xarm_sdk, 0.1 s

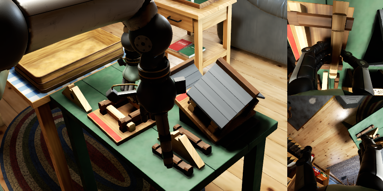R 466 -303 1161, 0 0 -100, 0 100 0, 126, tips 0 -75 145, 23 74 147, 0 74 147, -23 74 147. L 472 269 877, -3 0 -100, 89 46 -2, 21, tips 0 21 144, 23 -18 147, 0 -18 146, -23 -18 146. Base. Camera 384 -899 1680, 8 82 -57, 98 -16 -10
right.set_servo_cartesian([465.6, -303.3, 1161.1, 179.9, 0.0, 180.0])
right.set_gripper_position(850)
right.move_thumb(0.0, -75.3, 145.1)
right.move_index(23.0, 73.6, 146.7)
right.move_middle(0.0, 73.6, 146.7)
right.move_ring(-23.0, 73.6, 146.7)
left.set_servo_cartesian([471.8, 268.5, 876.8, -178.7, -0.8, 117.2])
left.set_gripper_position(143)
left.move_thumb(0.0, 20.6, 144.3)
left.move_index(23.0, -18.0, 146.8)
left.move_middle(0.0, -18.3, 146.2)
left.move_ring(-23.0, -18.5, 146.1)
base.move(0.0, 0.0, 0.0)

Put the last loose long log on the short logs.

right.set_servo_cartesian([466.1, -303.1, 1160.8, 180.0, 0.0, 180.0])
left.set_servo_cartesian([471.5, 268.8, 874.4, -178.7, -0.8, 117.2])
left.set_gripper_position(44)
left.move_thumb(0.0, 14.6, 142.3)
left.move_index(23.0, -13.9, 145.8)
left.move_middle(0.0, -15.3, 145.2)
left.move_ring(-23.0, -15.5, 145.1)
base.move(0.1, 0.0, 0.0)
